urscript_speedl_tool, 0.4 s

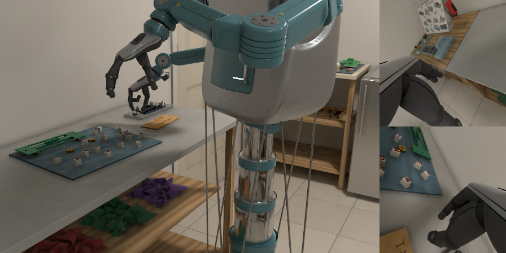R -216 477 1748, -5 100 0, -99 -5 -14, 15, tips 15 25 124, 15 68 126, 7 43 74. L -140 237 1043, 0 100 0, 84 0 54, 96, tips 15 12 123, 21 -106 124, 4 -106 125. Base. Camera 1406, 0 31 95, 100 0 0

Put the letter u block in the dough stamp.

speedl(in_tool([0.249, 0.130, 0.006, 0.03, 0.03, -0.54]), a=5) # right
rq_move(216) # right
set_thumb([0.000, 0.000, 0.000]) # right
set_index([0.000, 0.000, 0.000]) # right
set_middle([0.000, 0.000, 0.000]) # right
speedl(in_tool([0.000, 0.000, 0.000, 0.00, 0.00, 0.00]), a=5) # left
rq_move(0) # left
set_thumb([0.000, 0.000, 0.000]) # left
set_index([0.000, 0.000, 0.000]) # left
set_middle([0.000, 0.000, 0.000]) # left
set_base([0.000, 0.000, 0.000])
